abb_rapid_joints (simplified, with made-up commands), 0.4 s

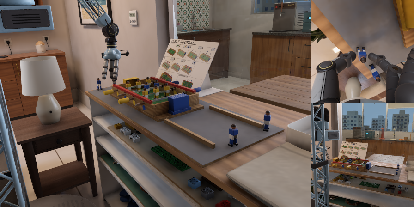R joints -65 69 -33 98 52 38 124, 562 392 69, -7 -12 -99, -52 -84 14, 31, tips 0 -29 175, 30 123 159, 0 26 178, -30 124 157. Torso joints 731. Base. Camera 53 -1098 420, 44 84 -32, 88 -48 -6
MoveAbsJ [-65.0,68.9,-33.2,98.0,51.9,37.5,123.9], v10, fine, tool0;
g_MoveTo 31.4;
Set_thumb [0.0,-28.5,175.4];
Set_index [30.3,122.7,158.9];
Set_middle [0.0,26.2,177.7];
Set_ring [-30.3,124.2,157.0];
Set_torso [731.4];
Set_base [0.0,0.0,0.0];

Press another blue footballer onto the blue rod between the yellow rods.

MoveAbsJ [-65.0,68.8,-33.2,98.0,51.9,37.4,123.8], v10, fine, tool0;
g_MoveTo 23.6;
Set_thumb [0.0,-24.5,175.4];
Set_index [30.3,125.2,156.4];
Set_middle [0.0,22.2,177.7];
Set_ring [-30.3,124.5,156.7];
